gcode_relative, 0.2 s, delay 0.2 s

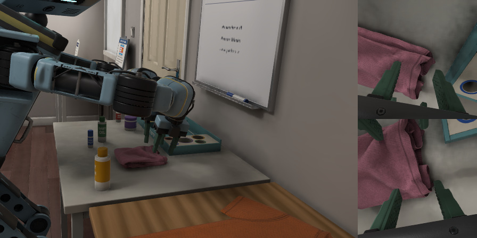R 514 -188 832, -19 21 -96, 98 0 -19, 50. L 512 -92 833, -17 -28 -94, 98 0 -17, 50. Base. Camera 130 -1210 1248, 38 89 -26, 92 -37 7

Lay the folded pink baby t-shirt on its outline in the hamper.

T1 G91 G1 X0.0 Y0.1 Z-4.0
T2 G91 G1 X-0.1 Y0.4 Z-2.4
